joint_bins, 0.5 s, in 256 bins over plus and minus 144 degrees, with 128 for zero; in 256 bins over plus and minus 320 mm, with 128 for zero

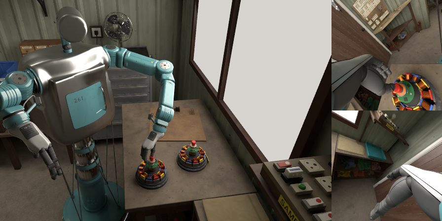R joints 58 65 -20 115 69 -99 31, 451 -375 437, 0 0 -100, 100 0 0, 96, tips 15 -12 123, 21 106 124, 4 106 125. L joints 83 30 -104 84 109 -40 -45, 473 59 161, 0 0 -100, -8 100 0, 25, tips 15 -27 124, 24 -67 125, 6 -68 125. Torso joints 410. Base. Camera 1038 -567 960, -51 67 -54, 79 62 2

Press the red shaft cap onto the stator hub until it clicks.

128 128 128 128 128 128 128 255 128 128 128 128 128 128 128 128 128 126 127 128 126 128 128 126 68 128 128 128 128 128 128 128 128 128 128 128 128 128
